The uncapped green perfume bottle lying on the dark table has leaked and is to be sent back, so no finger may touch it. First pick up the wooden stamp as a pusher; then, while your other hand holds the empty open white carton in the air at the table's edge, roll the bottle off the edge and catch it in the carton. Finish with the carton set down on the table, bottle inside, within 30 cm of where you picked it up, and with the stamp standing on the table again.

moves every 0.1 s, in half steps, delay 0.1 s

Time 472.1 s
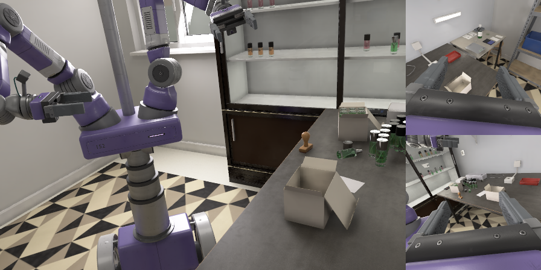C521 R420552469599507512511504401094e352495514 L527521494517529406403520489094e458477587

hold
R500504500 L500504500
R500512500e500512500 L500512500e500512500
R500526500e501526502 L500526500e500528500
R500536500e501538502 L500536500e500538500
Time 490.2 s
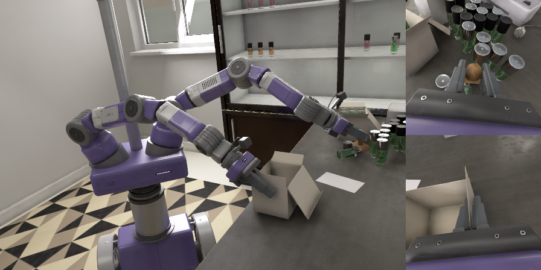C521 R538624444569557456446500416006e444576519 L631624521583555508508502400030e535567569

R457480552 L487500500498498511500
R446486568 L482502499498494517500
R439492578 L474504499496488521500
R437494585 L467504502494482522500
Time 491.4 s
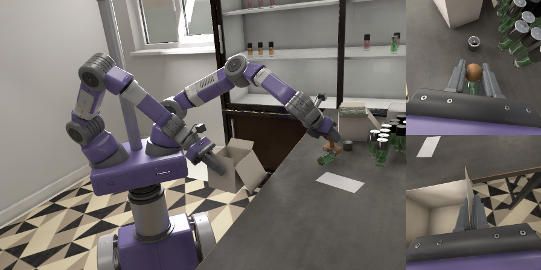C521 R507631490566562457446500416006e415540517 L606625524559571539555500417030e533563563

R528596517505500506500e558564481 L444502489501464502500
R539592516502500503500e562570489 L449500488501464502500
R550586520 L457496490500470500500
R560578523 L470494493500478500500
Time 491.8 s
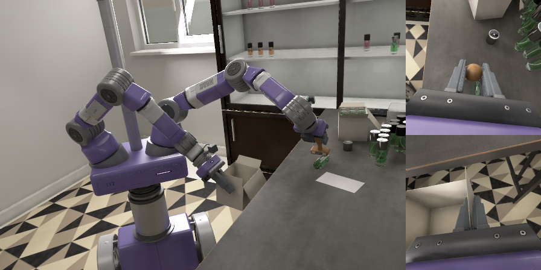C521 R514652494564566459446500416006e428553514 L594625522546571554576500435030e532566555

R568562527 L490488493500494500500
R573546530 L507486490500510500500
R575528536 L516486481500522500500
R577514542e548538564 L518490471500530500500
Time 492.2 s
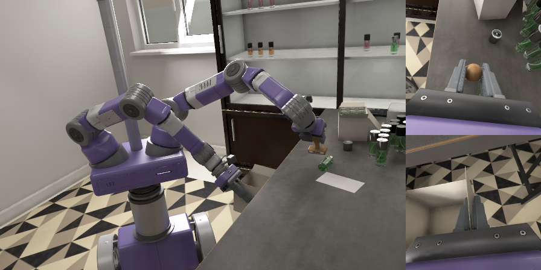C521 R529665501563566459446500416006e441569519 L593622519546571554576500435030e531566552

R568504544 L518496464500536500500
R554500542 L515500464500536500500
R536498531 L513500460500536500500
R522498519 L513500460500536500500
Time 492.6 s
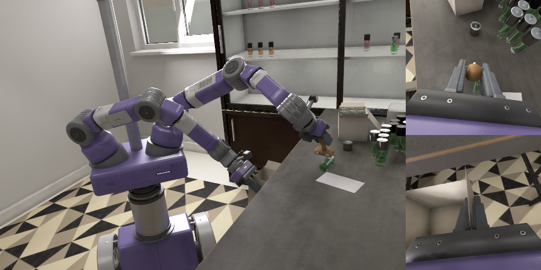C521 R543666510564565459446500416006e450577532 L596622511558571540557500418030e530564554

R510498510 L511500462500536500500
L510500460498536501500
L510500460498536501500
L509500466500532500500
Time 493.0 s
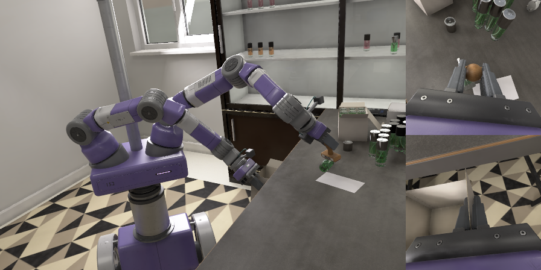C521 R545666512564565459446500416006e451578534 L599622503567571523532500405030e530562556

L505500474499524498500
L504498482499516498500
L501500492500508500500
hold
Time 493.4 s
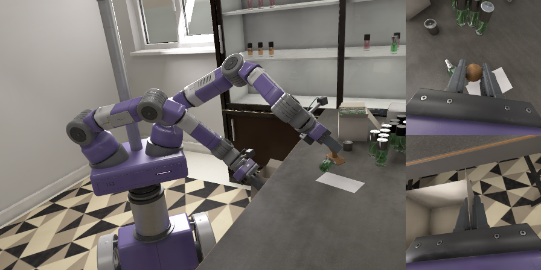C521 R545666512564565459446500416006e451578534 L600622498570571511516500401030e530561557

L500500500
hold
L502500499500500500508
R504500505 L507500500500500503500
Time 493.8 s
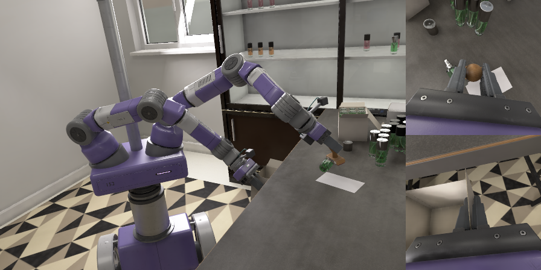C521 R545666512564565459446500416006e451578534 L600622497570571511516500401030e530561558

R508500511 L515502496499500506500
R514500519 L528502494499500508500
R516502525 L537504492498500511500
R515500524 L532514493498500511500
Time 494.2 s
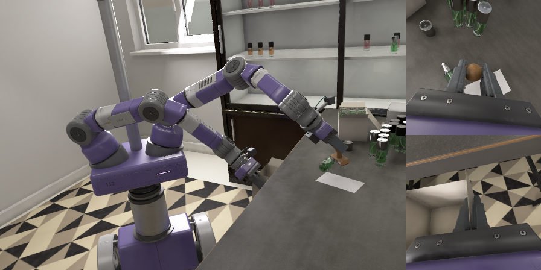C521 R547666515564565459446500416006e452579536 L605622497566574511516500401030e531564556

R510498517 L525522496497500510500
R505500506 L511528502
L496530505
R500500500 L488522511
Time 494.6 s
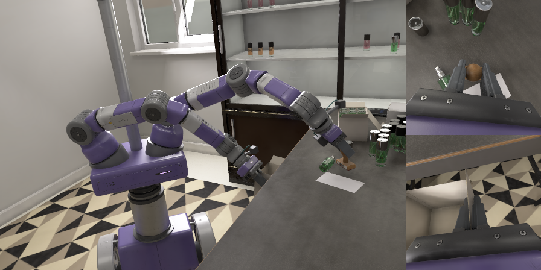C521 R549666518564565459446500416006e453581538 L609628496562578510516500401030e533570553

L482512516e505492524
L476506521
L472502523
L471500524501500502500
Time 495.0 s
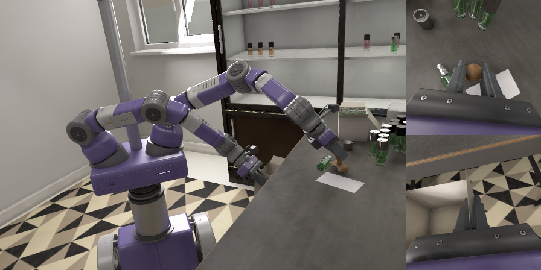C521 R549666518564565459446500416006e453581538 L604630500562578510516500401030e534568558

L471500524
L471500524
L471500524
L471500524
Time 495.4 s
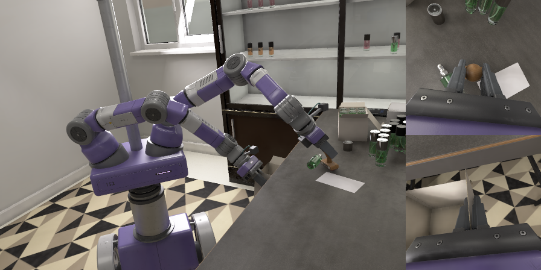C521 R549666518564565459446500416006e453581538 L598630505562578510515500401030e532562564

L471500524
L471498524
L471498524
L471500524
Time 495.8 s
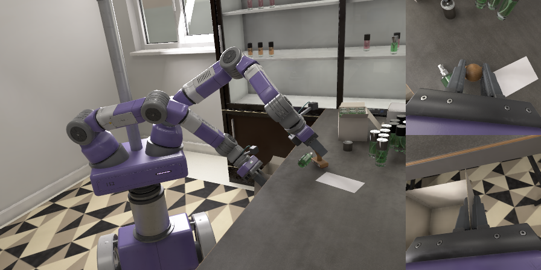C521 R549666518564565459446500416006e453581538 L591630511562578510515500401030e530556569

L471500524
L471500524
L471500524
L472500523
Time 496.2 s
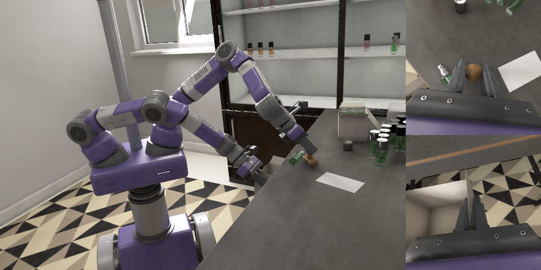C521 R549666518564565459446500416006e453581538 L585630516561578510515500401030e526550572

L474500522
L476500521e488486514
L478500517
L480500517
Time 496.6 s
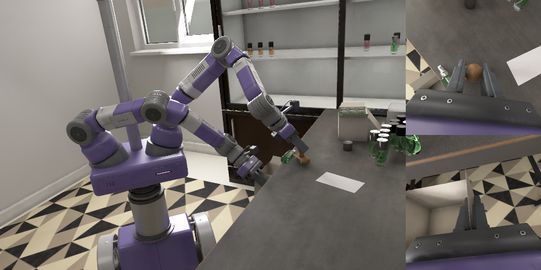C521 R549666518564565459446500416006e453581538 L579630521561578510516500401030e523546576

L481500514
L485500514
L490500507
hold
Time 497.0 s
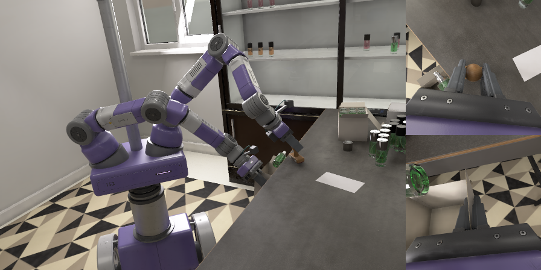C521 R549666518564565459446500416006e453581538 L575630524561578510516500401030e520543577

hold
hold
hold
R492500493 L504496499
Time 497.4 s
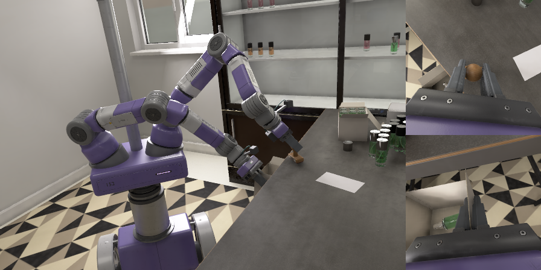C521 R549666518564565459446500416006e453581538 L575630524561578510516500401030e520542577

R484500485 L508492497
R470498473 L514490495500504500500
R454496462 L520490493500510500500
R438494457 L528490494498516501500
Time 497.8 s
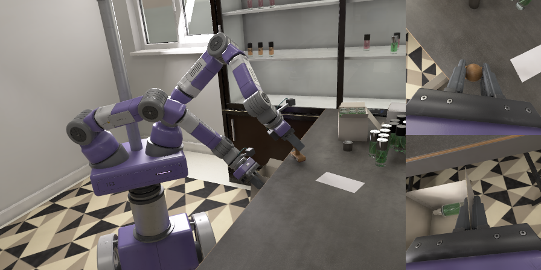C521 R544666513564565459446500416006e451578535 L577629523561578509513500401030e520542577

R426488458 L534494495500522503500
R424474462 L536498495500528503500
R425460466e451438462 L538504497500532503500
R431442472 L539504498500534503500
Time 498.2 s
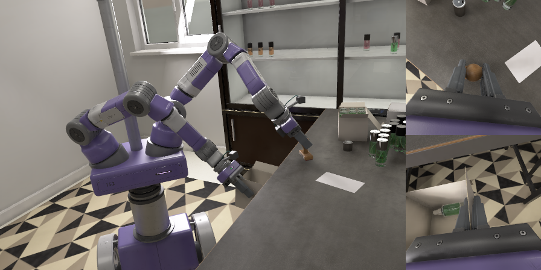C521 R530663505564565459446500416006e443568524 L584628522561580499498500400030e520542580

R436426475 L537504500500534503500
R446414478 L534502499501530502500e514518525
R456408481498500497500 L529504498501526502500
R470404480496500495500 L523508500498520501500
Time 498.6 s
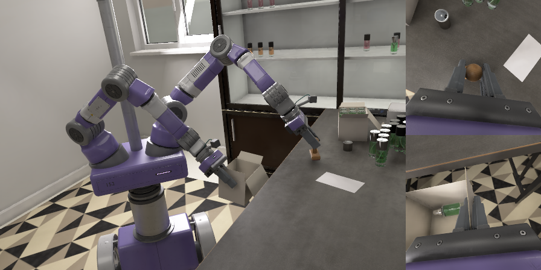C521 R514645499564565459446500416006e430552520 L593629522556581484471501404030e522545585

R481404474497500492500 L514510499498514501500
R496412461497500492500 L506512501
R508426444495500494500 L500512500
R524446429495502494500 L499510498
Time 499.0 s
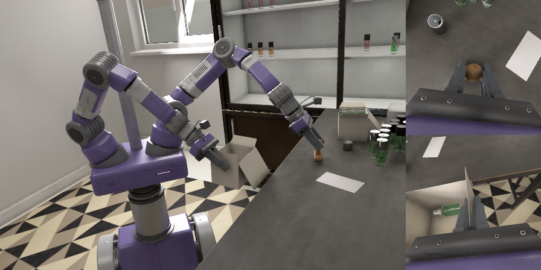C521 R511625492567561458447500415006e418540521 L596631522554581478463500407030e524549588

R536466418498502494500e514514492 L499506498
R547486412499500496500e533528490
R551496409e546540495 L500502500
R553504408e563552508
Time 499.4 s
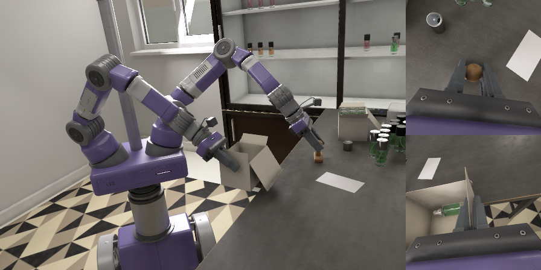C521 R518619476569558456446501416006e420542520 L596632522554581478463500407030e524549588

R556506408e580566523
R557506412e585582526
R557504420e574600509
R548510434
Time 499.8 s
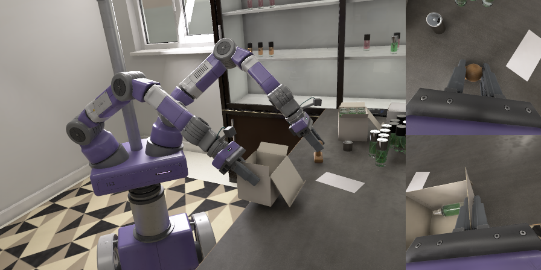C521 R532621453569558457446501416006e437556524 L596632522554581478463500407030e524549588

R540518450
R529520468 L500502500
R518520484
R508512494
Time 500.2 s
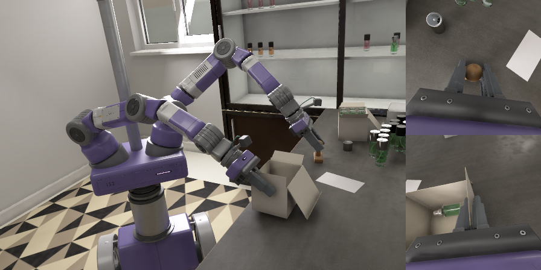C521 R539624444569558456446500416006e445576520 L596632522554581478463500407030e524549588

R503508498
hold
hold
hold
